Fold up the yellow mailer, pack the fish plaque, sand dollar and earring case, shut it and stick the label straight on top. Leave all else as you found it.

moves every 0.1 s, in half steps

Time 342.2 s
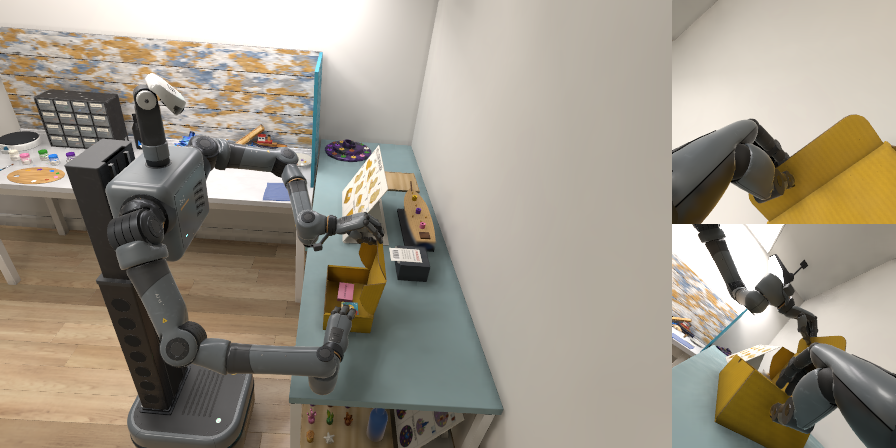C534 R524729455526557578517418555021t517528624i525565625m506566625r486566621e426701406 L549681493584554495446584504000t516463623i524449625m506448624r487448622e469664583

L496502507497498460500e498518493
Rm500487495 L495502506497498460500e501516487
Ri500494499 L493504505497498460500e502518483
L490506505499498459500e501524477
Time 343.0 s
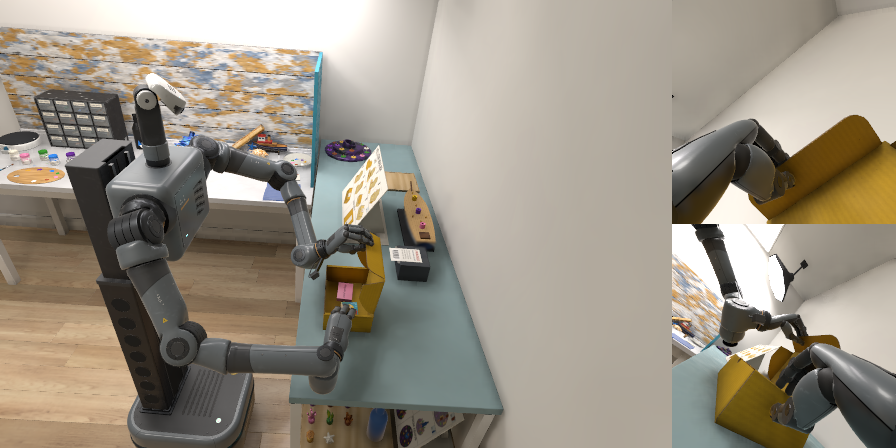C534 R524729455526557578517418555021t517528624i525565625m506566625r486566621e426701406 L542687494600506494494600501000t517462623i524449625m506449624r487448622e468674575

R498520496m500486494 L489544501499498504500
Ri500495498 L499508502501498523500
L507488501501500533500
L513484501501500535500e502472528
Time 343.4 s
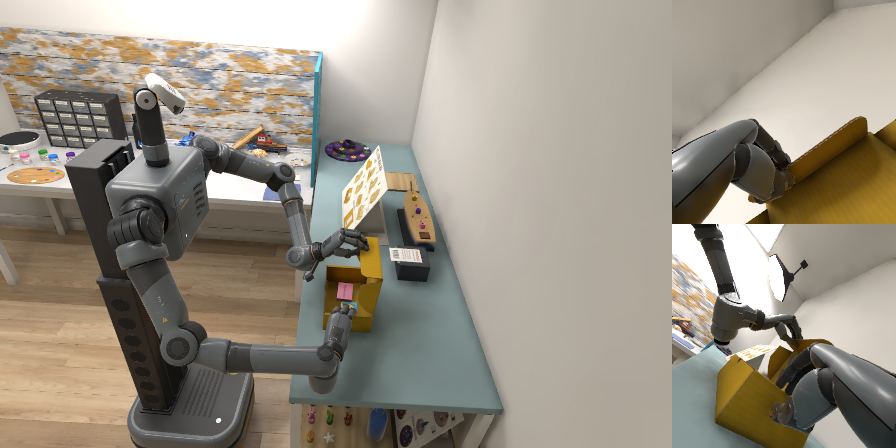C534 R524729455526557578517418555021t517528624i525565624m506566625r486566621e426701406 L540690494598517494483599501000t517463623i524450625m506449624r487449621e466675578

L524482500501500535500e506470521
Ri500496499m500486494 L533482499501498533500e505474515
L525488498501498520500
hold
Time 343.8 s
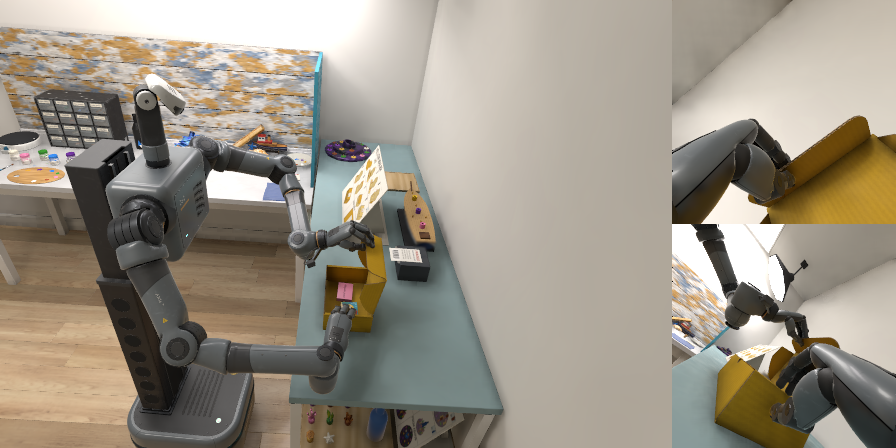C534 R524729455526557578517418555021t517528624i525565624m506566625r486566621e426701406 L544687494593536495464593502000t517463623i524450624m506449624r487449621e468670581

L504504498499500502500
Rm500485494
L504504498t505474489i499515493m500506497r500505497
Lt502491497i500505498m500502499r500502499
Ri500497500 Lt500501500i500499500m500499500r500499500
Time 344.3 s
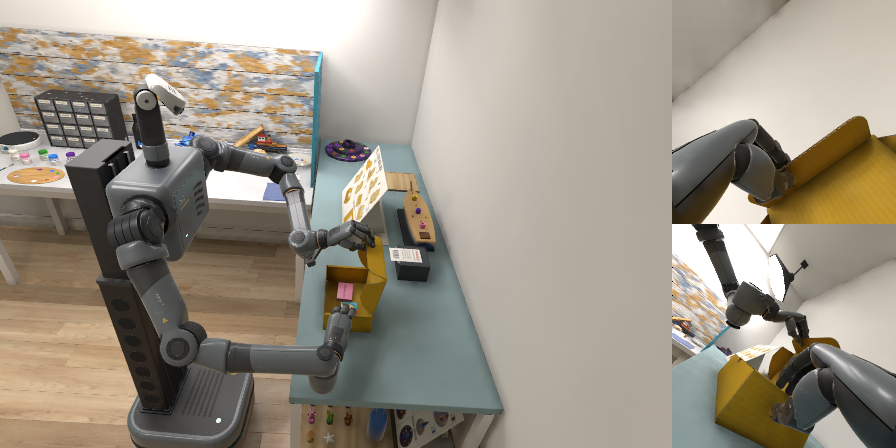C534 R524729455526557578517418555021t517528624i525565624m506566625r486566621e426701406 L544686494593537494463593502000t517464623i524449625m506448624r487448621e467670582

Lt500501500i500499500m500499500r500499500
Lt500501500i500498500m500498500r500498500
Lt500502500i500498500m500498500r500498500
Lt500505500i501491501m500493500r499492500
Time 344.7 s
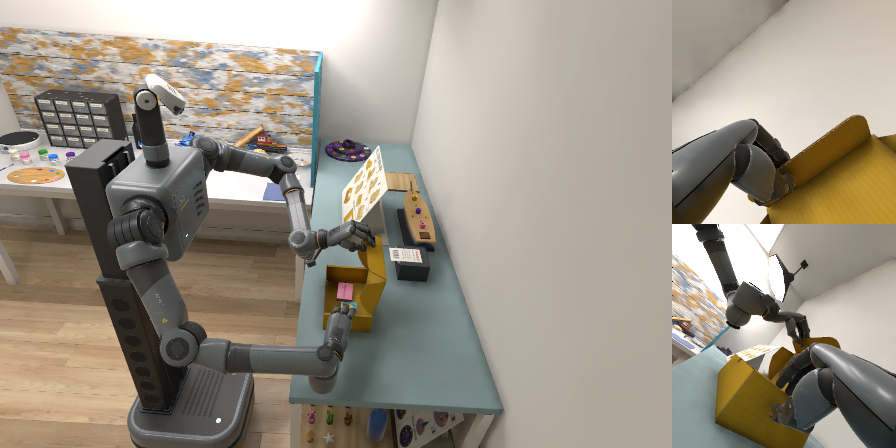C534 R524729455526557578517418555021t517528624i525565625m506566625r486566621e426701406 L544686494593537495463593502003t517465623i524446625m506446624r487446621e468670581

Lt500510500i501485500m500489500r499486500
Lt500514500i502482498m500483499r498483499
Lt500515500i502484499m500484500r499484500
L503500500t500509500m500488501
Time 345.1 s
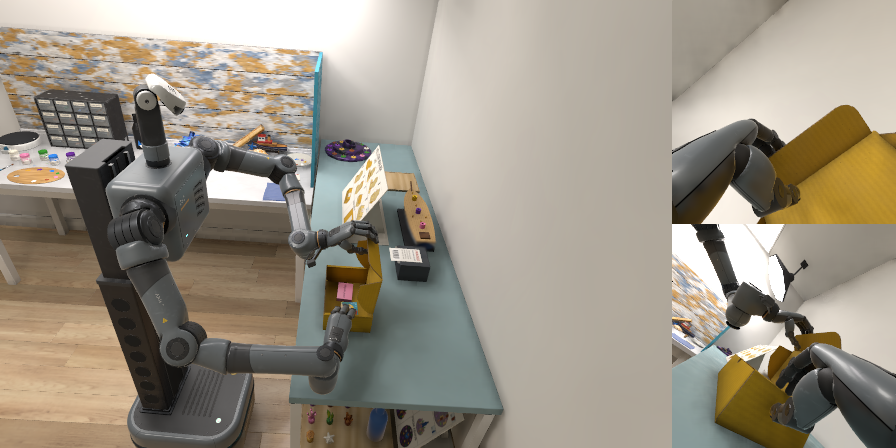C534 R524729455526557578517418555021t517528624i525565625m506566625r486566621e426701406 L544687494593537495463593502039t517482623i526425624m506426624r485425621e468670581

Rm500484494
Lm500498500
Ri500497499
Rm500484493 L497500497
L467482498502500504500
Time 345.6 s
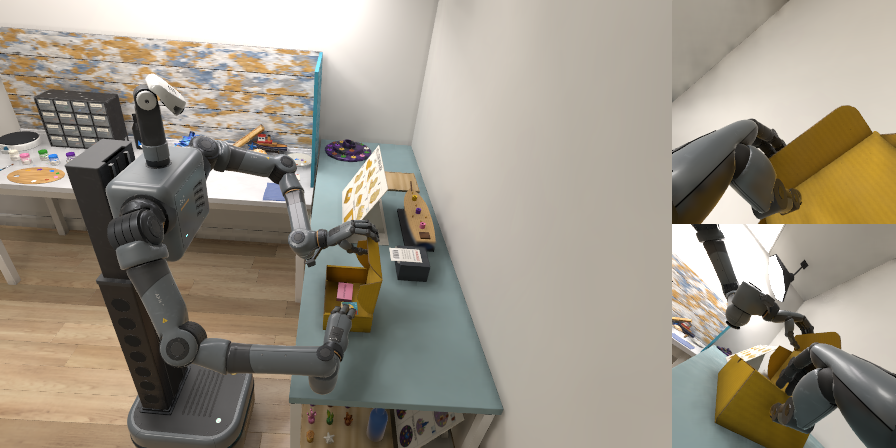C534 R524729455526557578517418555021t517528624i525565625m506566625r486566621e426701406 L544686494593537495463593502044t517484623i526423624m506423624r485423621e467670582

L439462497502500510500
L453452493500500521500e498478517
L486452485501498533500e507472504
L504450480502498537500e514468493
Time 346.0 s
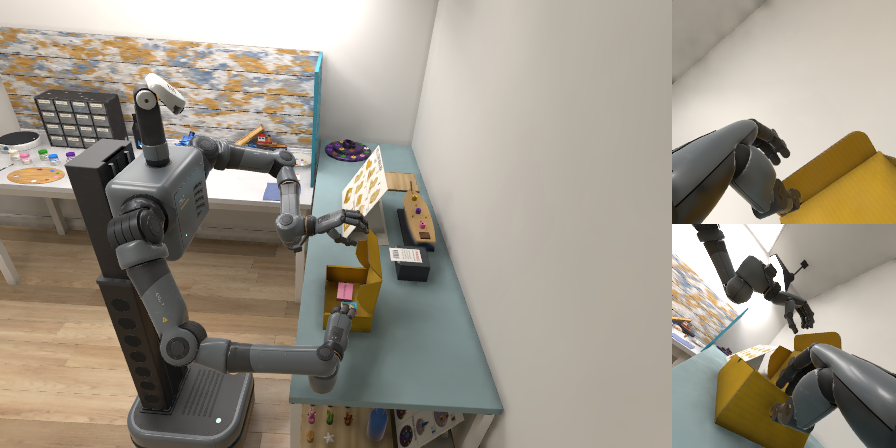C534 R524729455526557578517418555021t517528624i525565624m506566624r486566621e426701406 L534677494586551495449586502044t517484623i526423624m506423624r485423621e467666585

L506452478502500537500e515468489
L507452480501500535500e515468486
L509456481501502535500e515468483
L516464479502504537500e516466479
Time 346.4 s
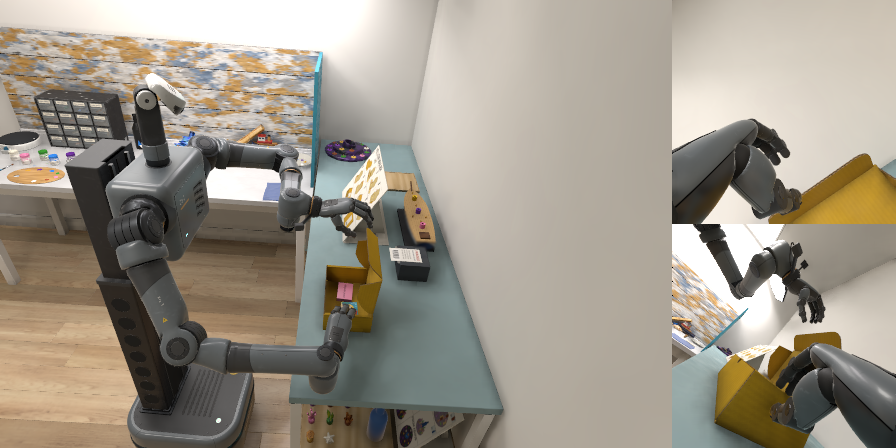C534 R524729455526557578517418555021t517528624i525565624m506566624r486566621e426701406 L535668490572570496430572503044t517484623i526423624m506423624r485423621e470659582

L522474474505506537500
L534488471505510534500
L543502469504514532500
Ri500498500 L550514467505516531500
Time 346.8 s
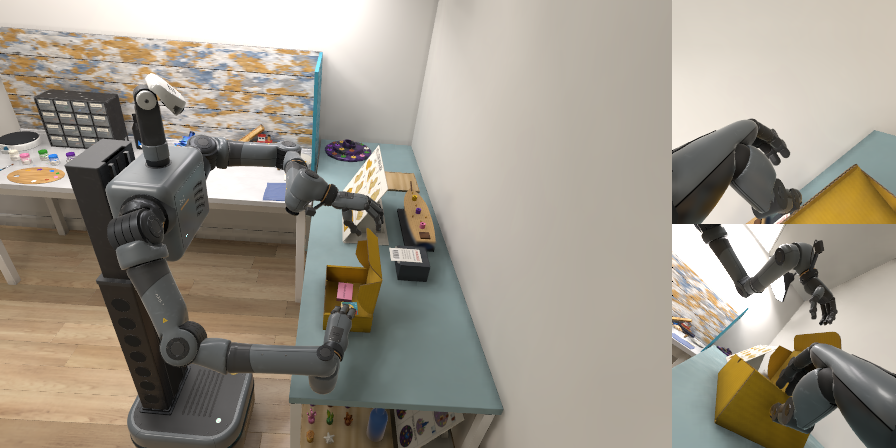C534 R524729455526557578517418555021t517528624i525565624m506566624r486566621e426701406 L541664484548588496413548511044t517484623i526423624m506423624r485423621e474653576

Rm500484494 L554522465503520530500
L557524465505520528500
Ri500498499 L559526466505520528500
L559526464505520528500e510474443
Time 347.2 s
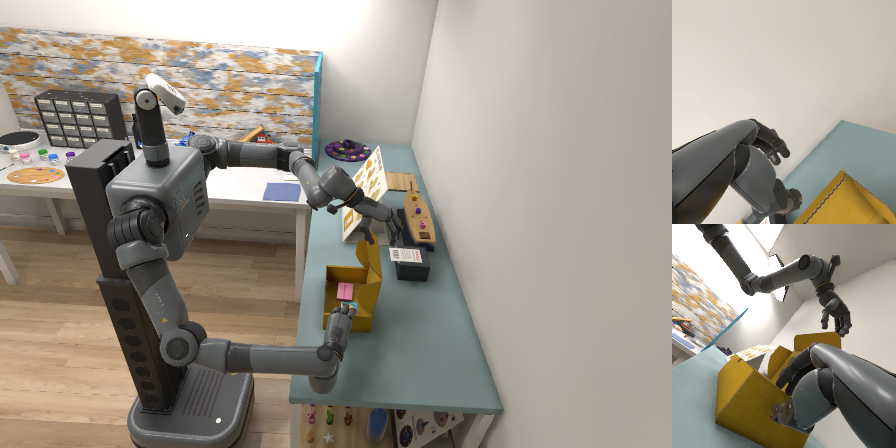C534 R524729455526557578517418555021t517528624i525565625m506566625r486566621e426701406 L551669476526596495407526527044t517484623i526423624m506423624r485423621e476650566

L555524468504518525500e510478434
L536514481502510515500e506486454
Le501494487
Rm500483493
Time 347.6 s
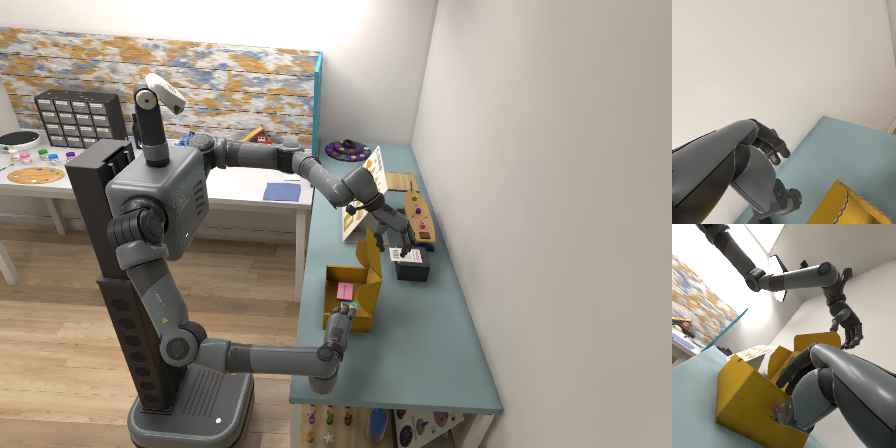C534 R524729455526557578517418555021t517528624i525566624m506566625r486566621e426701406 L558672472512599496407513535044t517484623i526423624m506423624r485423621e477646556

R498520499
hold
hold
Ri500498500 L504506498
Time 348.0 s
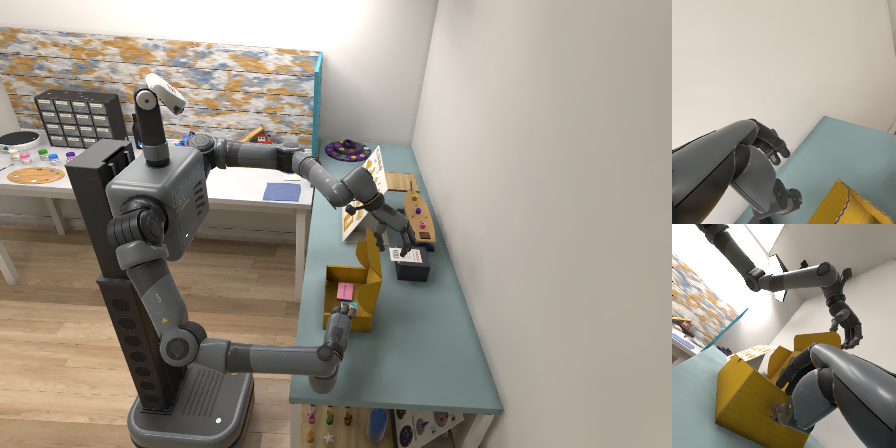C534 R524729455526557578517418555021t517528624i525565624m506566625r486566621e426701406 L558672472513599495407514535044t517484623i526423624m506423624r485423621e477646557

R498520496 L504506495
hold
hold
hold
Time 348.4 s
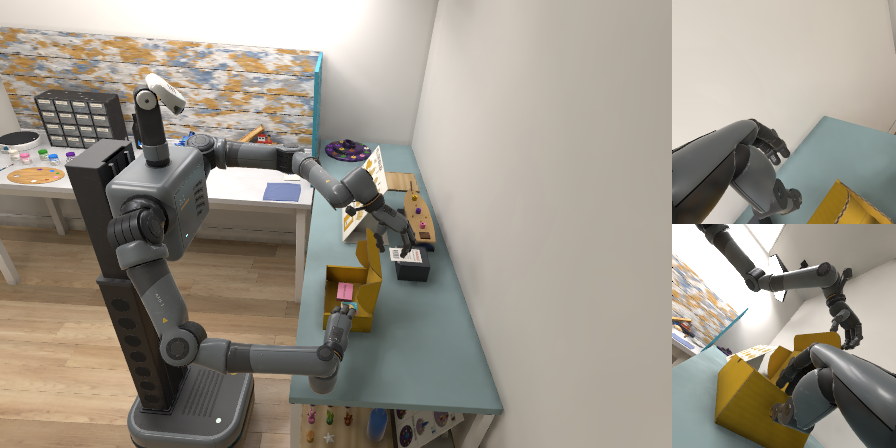C534 R524729455526557578517418555021t517528624i525565625m506566625r486566621e426701406 L558672472513599495407514535044t517484623i526423624m506423624r485423621e477646556

L490526499505500512500
Rm500483493 L476548500509500524500
L463550500505500518500
L452538500
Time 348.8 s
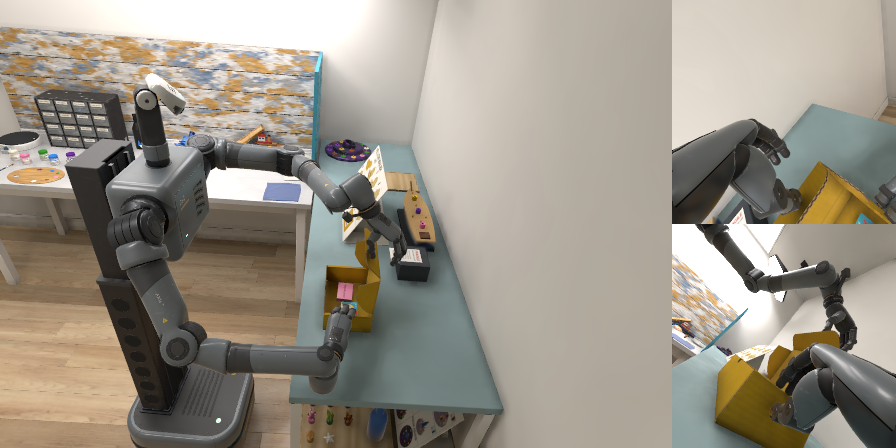C534 R524729455526557578517418555021t517528624i525565625m506566625r486566621e426701406 L551681472502600499406502535044t517484623i526423624m506423624r485423621e477648556

L445530502
L442528502
L442528500500500497500
L443530501
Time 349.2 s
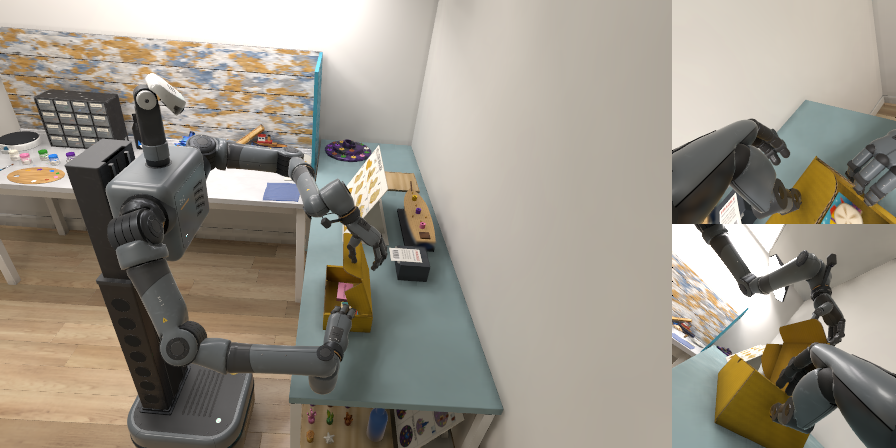C534 R524729455526557578517418555021t517528624i525565625m506566625r486566621e426701406 L537686473504600498406505535044t517483623i526423624m506423624r485423621e476654564

L443532501500500497500e492518530
L446534501498500496500e492518527
L449538500498500493500t500500501e489524528
L452546500498500490500e488530526
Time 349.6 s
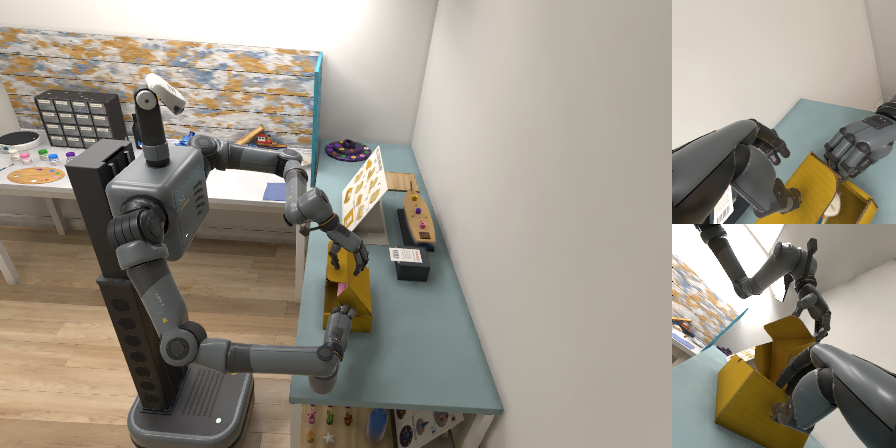C534 R524729455526557578517418555021t517528624i525565625m506566625r486566621e426701406 L525694473510599497407510534043t517483624i526423624m506423624r485423621e474658571

L459552501495500485500
L466556502492498479500t500501500
L475560502491498474500
L483558501491500471500t500502500
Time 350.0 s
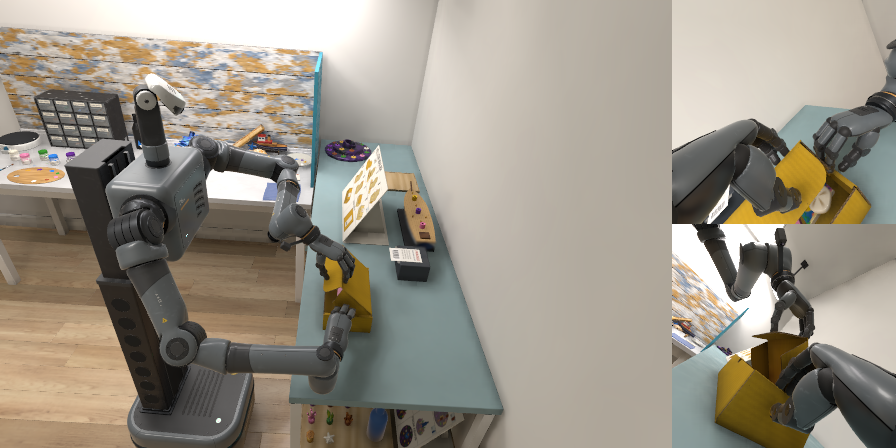C534 R524729455526557577517418555020t517528624i525563624m506566625r486566621e426701406 L518703474528596490410530532045t517483624i527419624m506422624r485423621e470668577

L492546501495502482500i500503500
Rm500483493
Ri500501500 Lt500493499i500502500m500501500r500502500
Lt500490499
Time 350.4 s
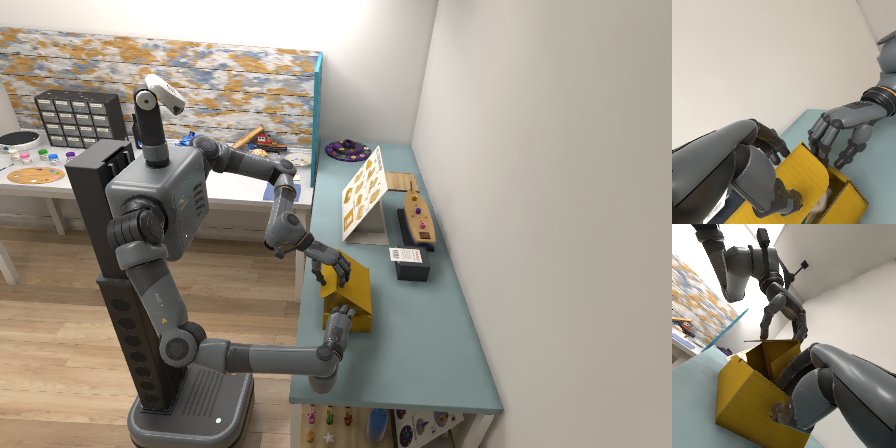C534 R524729455526557578517418555020t517528624i525565624m506565624r486566621e426702406 L517708474532594488412534533046t517484624i526422624m506423624r485424621e468672578

L508504499t501489499i500500501r500502500
L508504499i500501500m500501500r500502500
Lt500493499i500502500m500502500r500502500
L510506498500498497500t500493499i500503500m500502500r500502500
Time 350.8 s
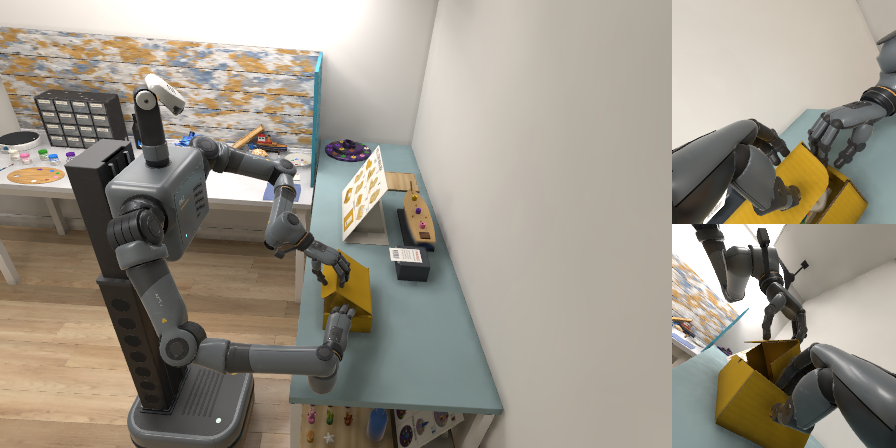C534 R524729455526557578517418555020t517528624i525565624m506565624r486566621e426701406 L517708474532594488412535533040t517480623i526422625m506424624r485426621e468672578

L510516501495498485500t500494499
Ri500500501 L513526503490500472500t500496500i500502500r500502500
L514530505488500465500m500501500e479532511
L514528505488498463500t500498500e479532508
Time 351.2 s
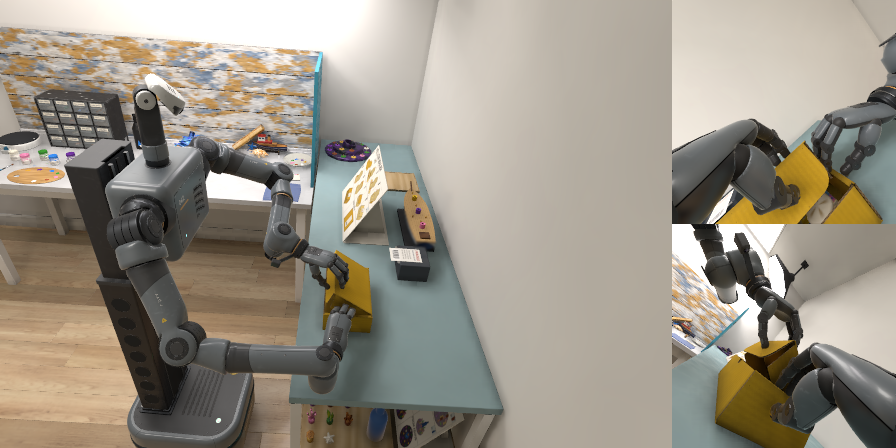C534 R524729455526557578517418555021t517528624i525565625m506565625r486566621e426701406 L518711474551584481421554529037t517478624i526424625m506425624r485428621e465677580

L516524503488498463500t500505500m500498500r500495500e480532504
L516520503489500467500t500507500i500499500
L513514503493500478500t499506500
hold
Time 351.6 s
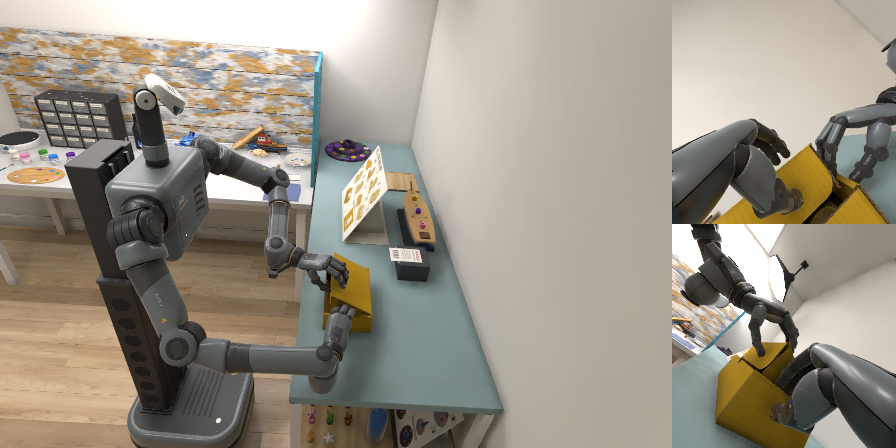C534 R524729455526557578517418555021t517528624i525565625m506565625r486566621e426701406 L518713474566571475433571524045t518485624i526423625m506423624r485423621e461683581

Ri500500499 L513506501
Rm500484493 Lt498501500
L513506501502500501500
L514516499505500512500t497499500
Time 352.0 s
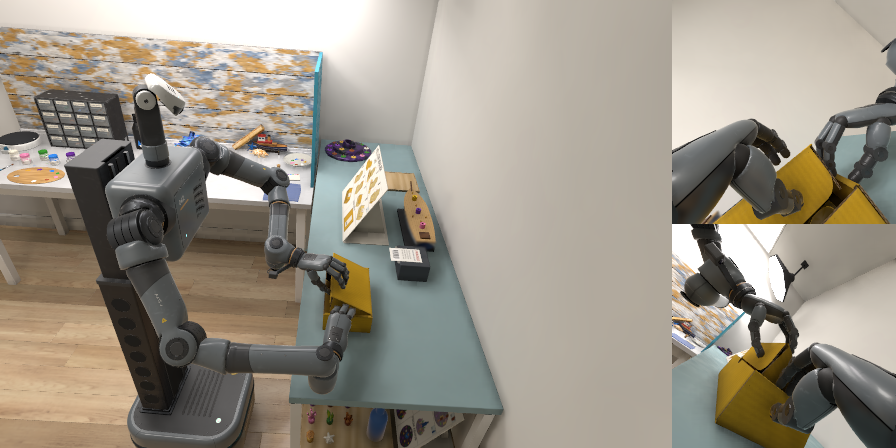C534 R524729455526557578517418555021t517528624i525566624m506565625r486566621e426701406 L518714474565572475432569525046t518486623i526423625m506423624r485423621e461683581

L515524498510500525500
L514526499512498529500t497498500
R501516493 L513524501513498530500
R498496472 L506522502512496532500t498497500e515482489
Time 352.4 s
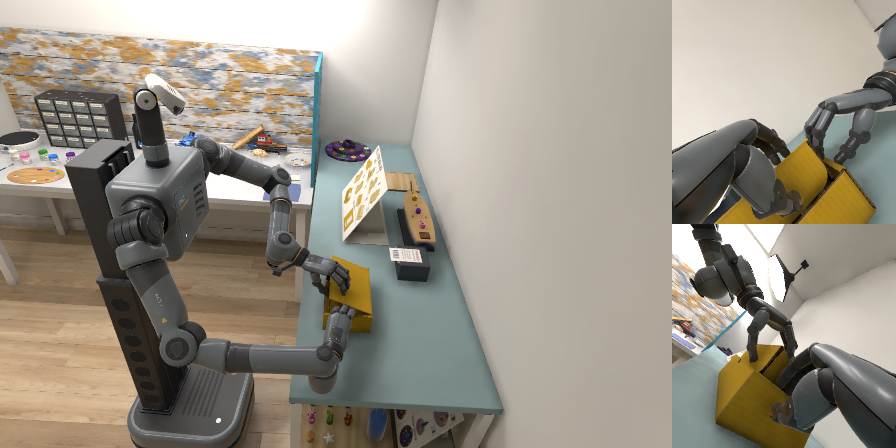C534 R524729455526558577517418555020t517528624i525566624m506565624r486566621e426701406 L519719474547586482419551529047t516486624i526422625m506423624r485423621e463681580

R494470449 L502520504510494530500e515482489
R488442447m500496498 L493518505510492530500t499495500i500502500e512488486
R485430463m500511505 L485514505510490530500m500502500e510490485
R487454481m500513506 L482512511509488529500t501498500i500502500m500503500
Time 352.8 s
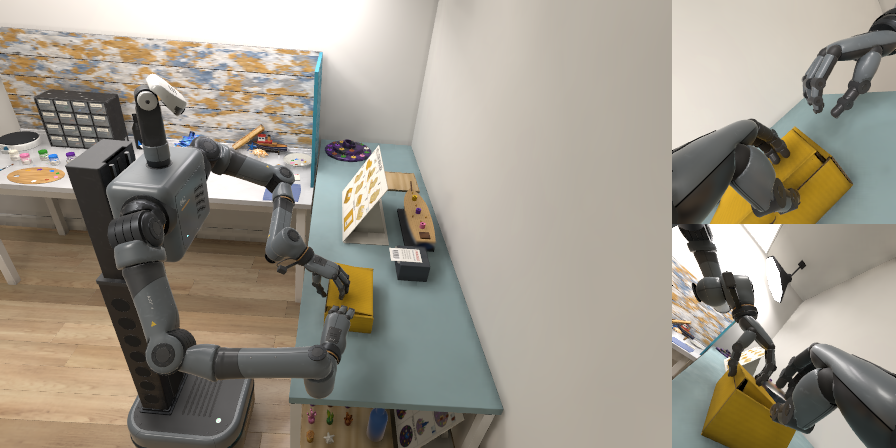C534 R521718445526559577518419556017t517528624i525565624m506558622r486566621e421698399 L516723476528596492408529525044t515482624i526423625m506421625r485423621e465678577

R497484497m500510504 L481514515509486529500t502500500i500501500
L481516518507484528500t502501500
L484514518506484524500m500503500
L488510511502490515500
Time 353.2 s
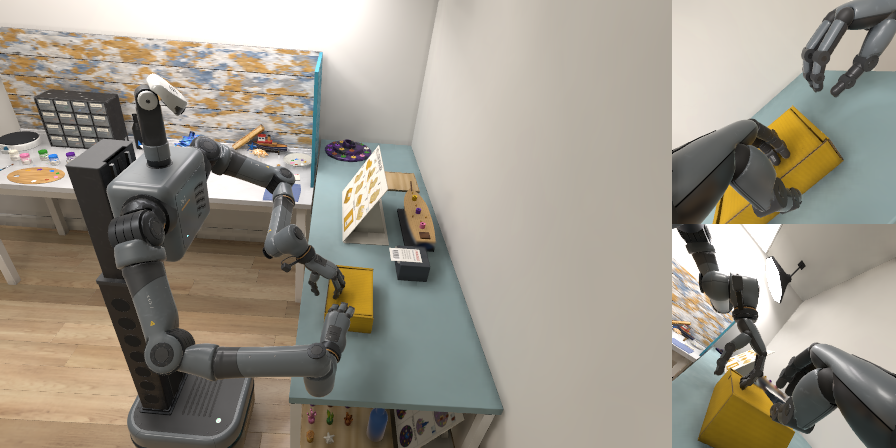C534 R521717445525559577519419556020t517528624i525565624m506565625r486566621e421698398 L512725480510599498402510515043t517483624i526423625m506424624r485423621e466679575

hold
R499500502
hold
L502500501
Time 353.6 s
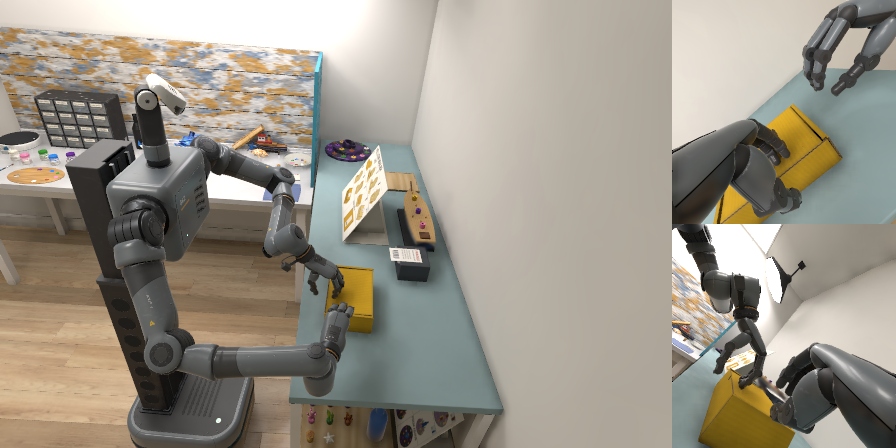C534 R521717445525559577519419556020t517528624i525565624m506565625r486566621e421698398 L512725480509600498402509515043t517483624i526423625m506424624r485423621e466679575

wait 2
Lm500500501
Lm500499500
Lm500499500
L498504499
R498500499 L497504500m500498500
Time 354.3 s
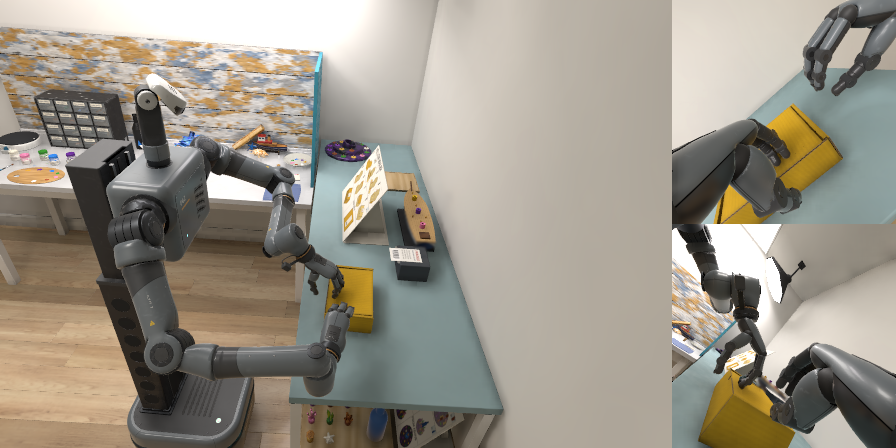C534 R521717445525559577519419556020t517528624i525565624m506565625r486566621e421698398 L512725480509600498401509515043t517483624i526423625m506424624r485423621e466679575

hold
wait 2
Lm500499501
Lt500499500r500501500
R507496504490500502500t500496500i500504500m500504500r500504500 L502480507500498500500t500495500i499506500m500505500r501506500
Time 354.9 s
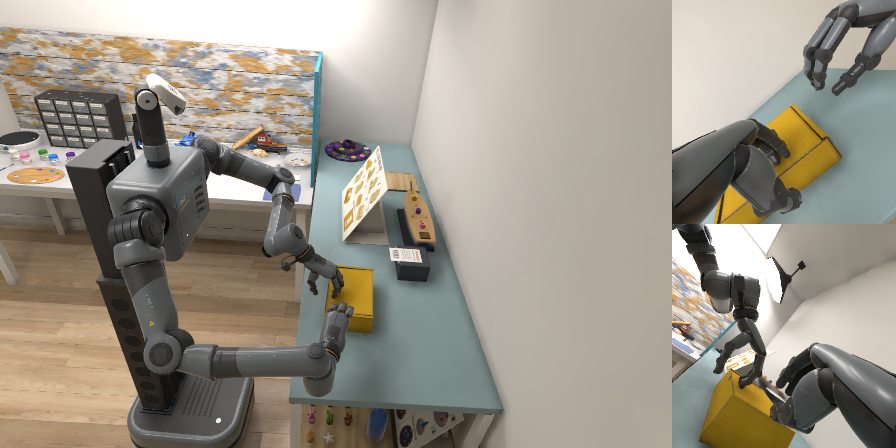C534 R521717445525559577519419556020t517528624i525565624m506565625r486566621e421698398 L512725480509600498402509515043t517483624i526423625m506423624r485423621e466679575

R516492509476496506500 L506446521497498497500i499510500m500510500r500505500
R522488514469494508500 L521438543495500493500t500495500i499505500m500505500r500505500
R525486517467494508500 L543462567492500491500t500496500i500505500m500505500r500505500e484474563
R525488517464496508500t500499500m500501500 L556478579489500488500t500496500r500505500e474476573
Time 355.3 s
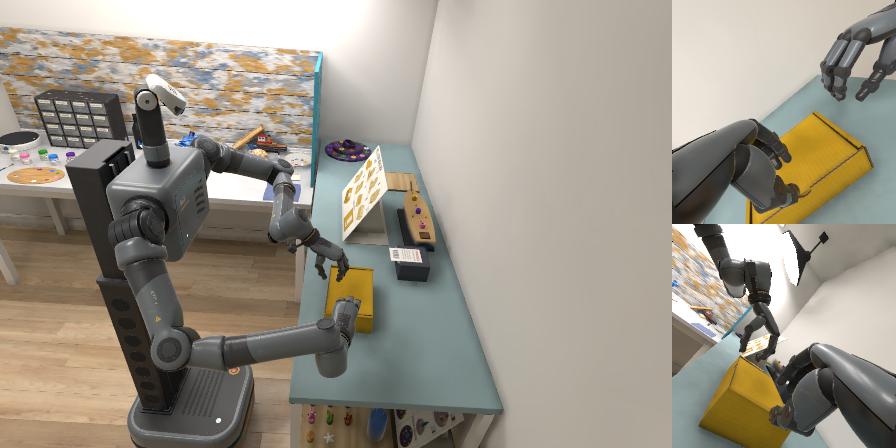C534 R525716447519575564520433572028t517525624i526569624m506569625r485570621e427691395 L517715489513599495402514513030t517477624i525431625m506431625r485430621e464675584

R524490515464496508500 L561482582491498486500t500496500e466480572
R522490514467494508500 L559484581491498486500t500492498i500505499m500503499e464484562
R522488514467494508500 L559484581491500486500t500498500i500500499m500501500e461484559
R524488515465496507500 L559484581489500488500i500499500e461480556
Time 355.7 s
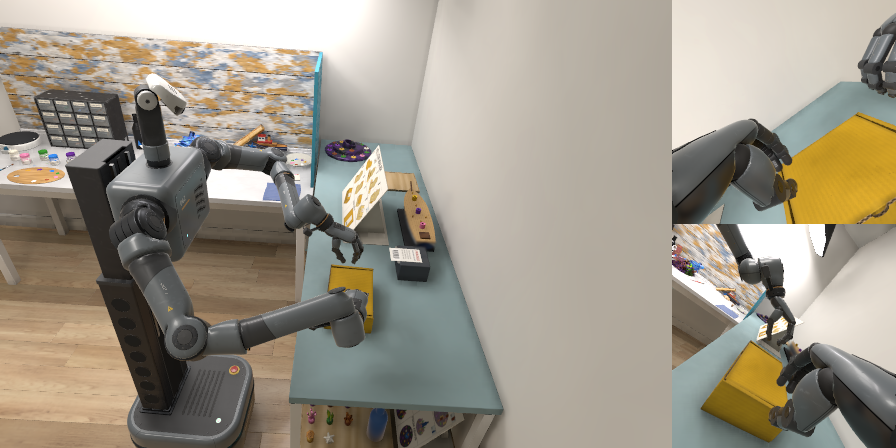C534 R530714449512590542520456587029t517524624i526569624m506570625r485570621e436682395 L530711506523597488404524512019t517471623i525436624m506434624r486433621e457670599

R524490515465496507500 L558484583488498487500e465482546
R524490515467494508500 L558484583489498485500e466486539
R524490515467494508500 L558484580491498486500e468488533
R524492515465496507500 L558484580491498486500e473486527
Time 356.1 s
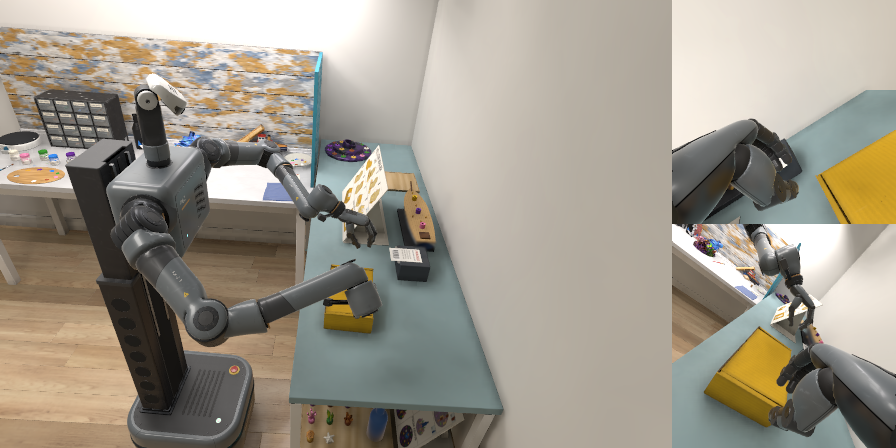C534 R536712452504599515518485597029t517524624i526569624m506570625r485570621e446674399 L546707526533592479407536508023t517473624i525434625m506434625r486433621e449667608

R524492515465496507500 L559486581489498488500
R516492512473496506500 L559484581488500487500
L559484581489500485500
R500500500 L542488558494498489500
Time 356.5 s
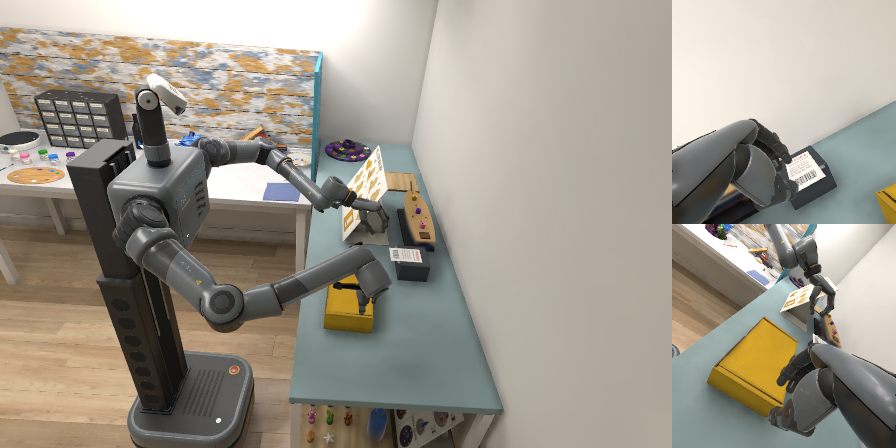C534 R539711454500600500517500599029t517524624i526569624m506570625r485570621e453669405 L559704543542587473411544505023t517473624i525434625m506434625r486433621e445666612

L517494523
hold
L498500499
hold
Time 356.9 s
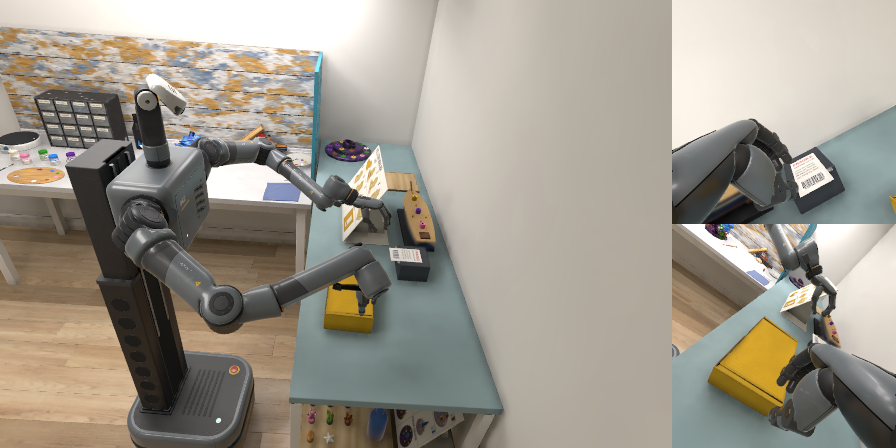C534 R538711453500600500517500599029t517524624i526569624m506570625r485570621e453669405 L560703544543586472411545504023t517473624i525434625m506434625r486433621e444666612

hold
hold
L496496499
hold
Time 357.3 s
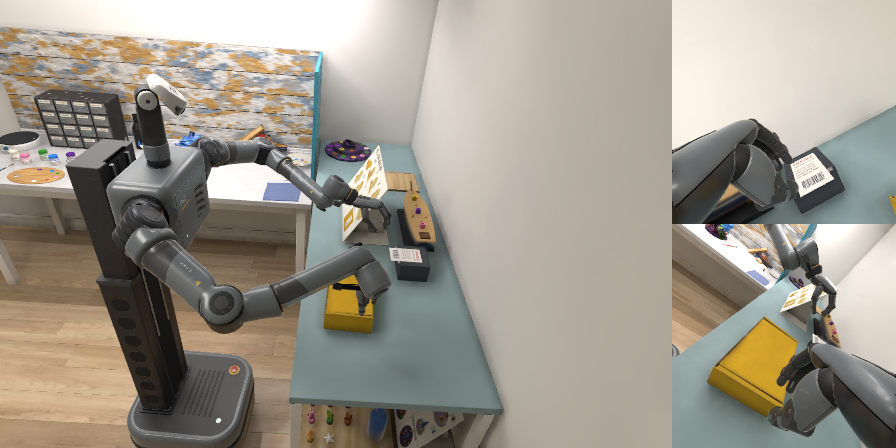C534 R539711453500600500517500599029t517524624i526569624m506570625r485570621e453669405 L559703544543586472411545504023t517473624i525434625m506434625r486433621e444666612

hold
L499500502
hold
hold
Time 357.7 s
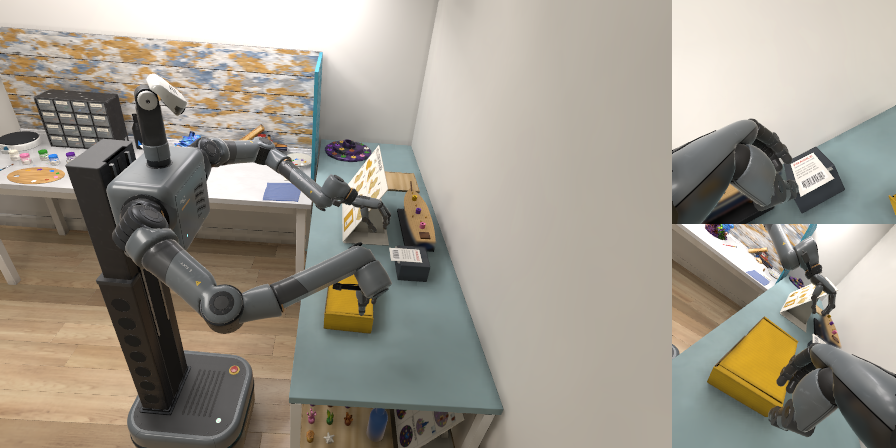C534 R538711453500600500517500599029t517524624i526569624m506570625r485570621e453669405 L559703545543586472411545504023t517473624i525434625m506434625r486433621e444666612

L502516491498500485500
L503534481498502469500
L502548480499500465500
L502546483498500466500
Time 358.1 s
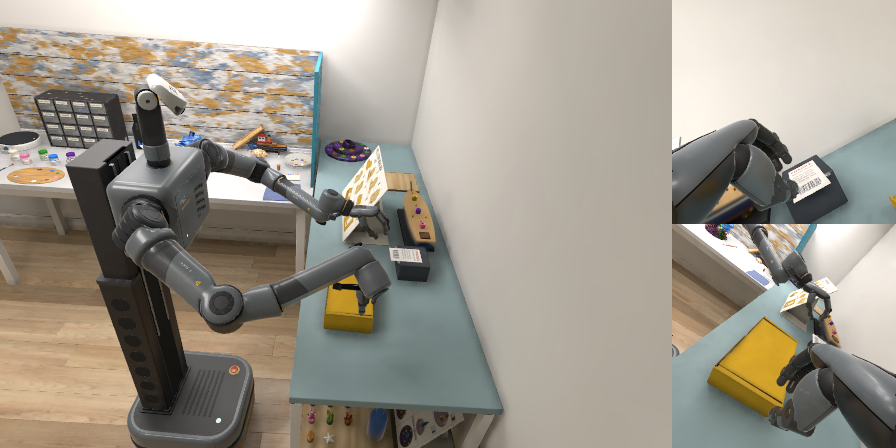C534 R539711453500600500517500599029t517524624i526569624m506570625r485570621e453669405 L560710541559575471422563504022t517473624i525434625m506434625r486434621e439684607

L502540486497500470500
L505532488498500475500
L505528491499500477500
L511544496499498483500
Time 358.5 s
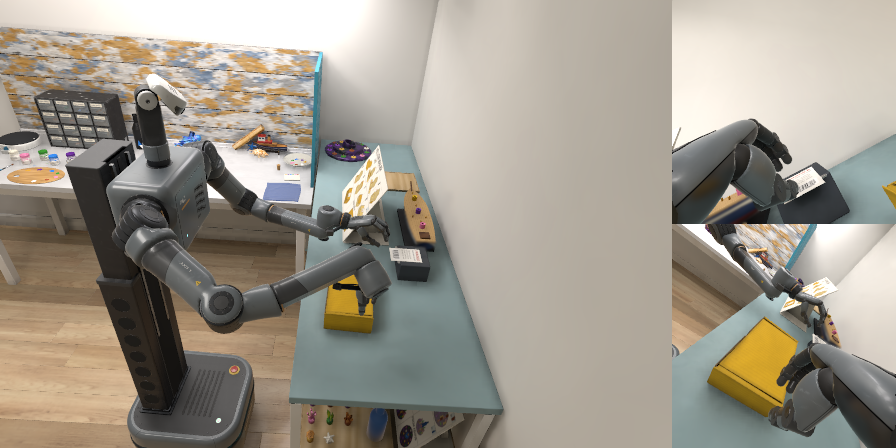C534 R538711453500600500517500599029t517524624i526569624m506570625r485570621e453669405 L562716538572563469435576504022t517473624i525434625m506434625r486434621e429709585

L526560501501496490500
L537558495501498493500
L542534492
L539516495
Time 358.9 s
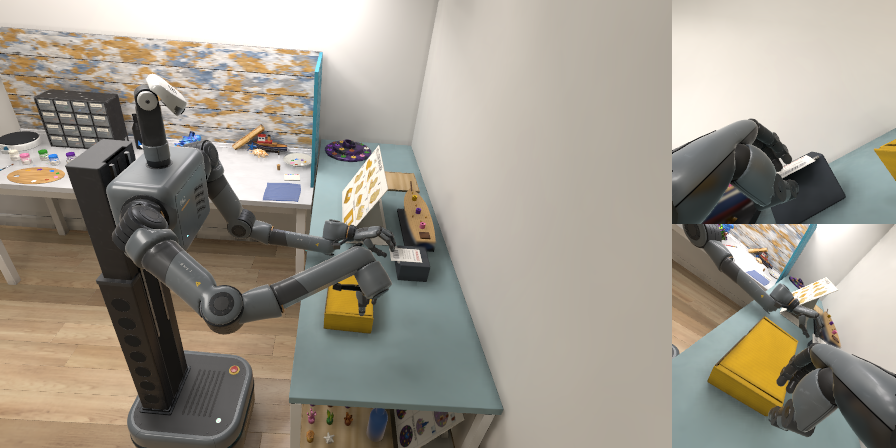C534 R539711453500600500517500599029t517524624i526569624m506570625r485570621e453669405 L570725536574560470439579504022t517473624i525434625m506434625r486434621e432714555

L523504501
hold
hold
hold
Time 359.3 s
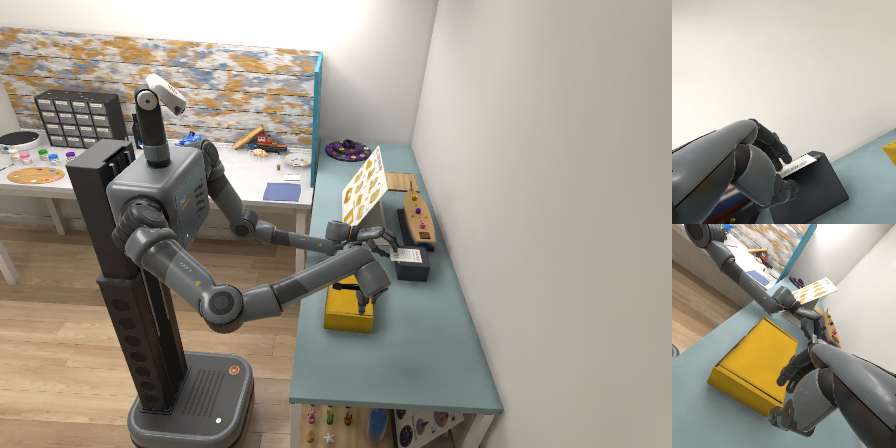C534 R538711453500600500517500599029t517524624i526569624m506570625r485570621e453669405 L572725536575560470438579504022t517473624i525434625m506434625r486434621e435713553

hold
L511502494
L516504488
L511502488
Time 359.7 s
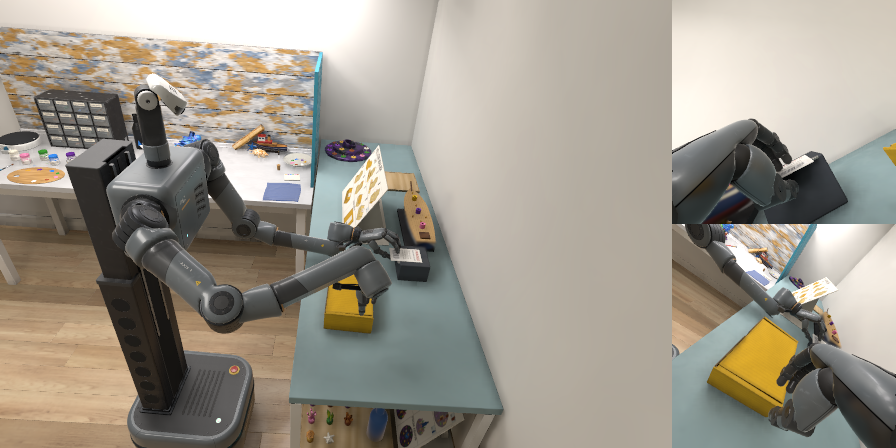C534 R539711453500600500517500599029t517524624i526569624m506570625r485570621e453669405 L574726535574560470438579503022t517473624i525434625m506434625r486434621e437712551

L502502494
hold
hold
Lt500497500i500503500m500503500r500503500
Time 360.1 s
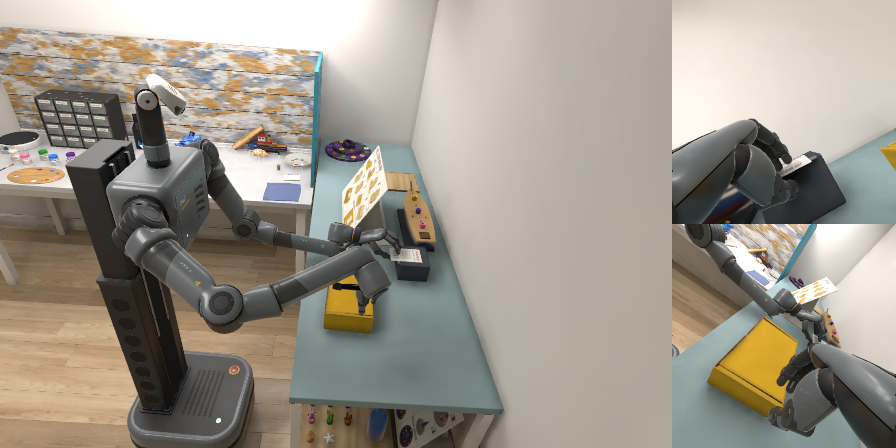C534 R538711453500600500517500599029t517524624i526569624m506570625r485570621e453669405 L574726534575560470438579503022t517473624i525434625m506434625r486434621e437711550

Lt500495500i500505500m500505500r500505500
Lt500495500i500505500m500505500r500505500
Lt500495500i500505500m500501500r500501500
Lt500495500i500505500m500499500
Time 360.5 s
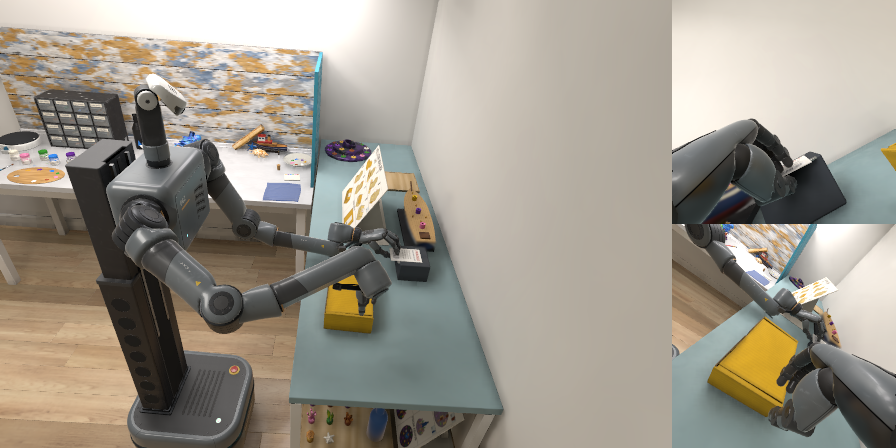C534 R538711453500600500517500599029t517524624i526569624m506570625r485570621e453669405 L574726534575560470439579504011t517467624i525440625m506437625r486437621e437711550

Lt500495500i499505500r500499500
Lt500495500i499506500
Lt500495500i500501500
Lt500496498i500503498m500502499r500501500
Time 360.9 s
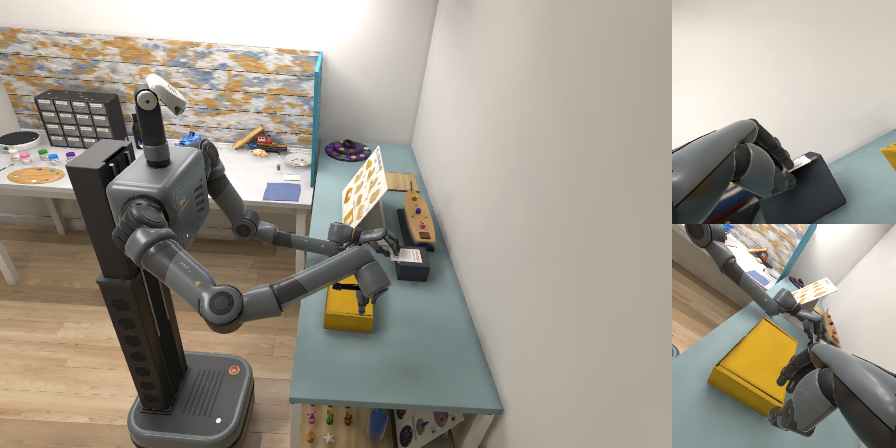C534 R538711453500600500517500599029t517524624i526569624m506570625r485570621e453669405 L574726534575560470439579504007t517463624i524443626m506436625r486436621e437712550

Lt501489496i499508497m500505499r500502499
Lt502484493i499512495m500506498r500503499
Lt502485494i499513495m500506498r500503499
Li499514494m500506497
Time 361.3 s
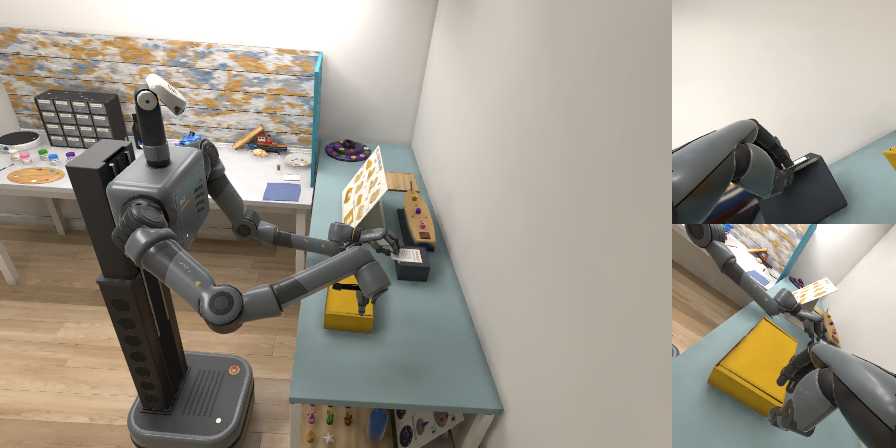C534 R538711453500600500517500599029t517524624i526569624m506570625r485570621e453669405 L574725534575559470439579503000t517457622i524443625m506439624r486439621e438711550

L499494502t502488495
L499482502
L493470502m500503499
L486458501
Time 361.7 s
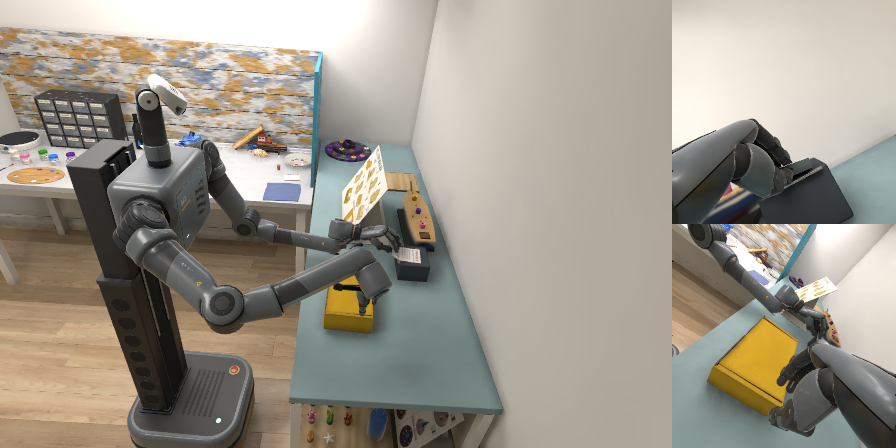C534 R539711453500600500517500599029t517524624i526569624m506570625r485570621e453669405 L575722534575560470438579503000t517456621i524445624m506442623r486440620e437712554

L477446501498500499500
L475438502
L470426501
L463418494500502500500t502490496i499511496r500501500
